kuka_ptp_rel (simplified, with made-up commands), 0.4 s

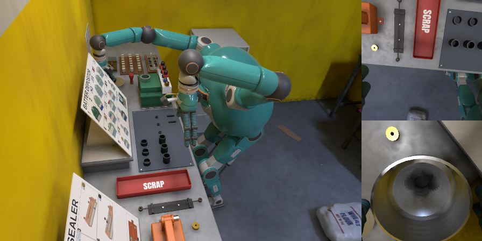R joints 123 45 -81 54 100 -95 -12, 657 -157 109, 0 -1 -100, 68 73 -1, 126, tips 0 -75 145, 12 74 147, -12 74 146. L joints 40 132 1 86 -50 104 -81, 394 464 301, 0 0 -100, 0 -100 0, 126, tips 0 75 145, 12 -74 147, -12 -74 147. Torso joints 377. Base. Camera 606 1088 862, -23 -74 -63, -97 25 7

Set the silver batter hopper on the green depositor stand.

R: GRIP(111.1)
R: SET_thumb({thumb_x 0.0, thumb_y 9.6, thumb_z 0.0})
R: SET_index({index_x 0.0, index_y -13.0, index_z -0.4})
R: SET_middle({middle_x 0.0, middle_y -11.9, middle_z 0.8})
L: PTP_REL {A1 -0.05, A2 0.01, A3 0.02, A4 -0.02, A5 0.00, A6 -0.01, A7 -0.02}
